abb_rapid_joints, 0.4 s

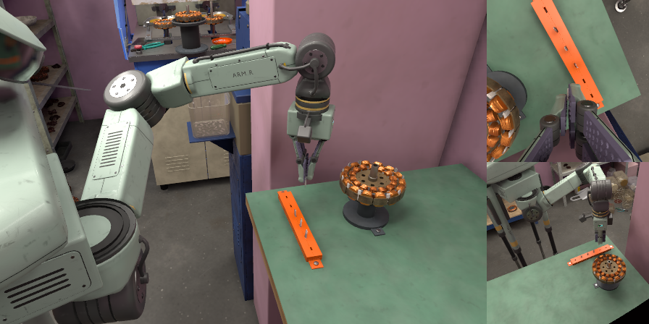R joints -66 112 71 102 -116 -102 -84, 667 71 117, 0 0 -100, -65 76 0, 1. Torso joints 587. Camera 226 -415 557, 43 73 -54, 85 -52 -3
MoveAbsJ [-65.7,111.6,70.7,102.5,-115.8,-102.5,-83.7], vmax, fine, tool0;
g_MoveTo 0.9;
Set_torso [586.8];

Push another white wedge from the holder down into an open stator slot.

MoveAbsJ [-50.0,111.3,68.3,90.8,-113.0,-109.9,-46.8], vmax, fine, tool0;
g_MoveTo 0.0;
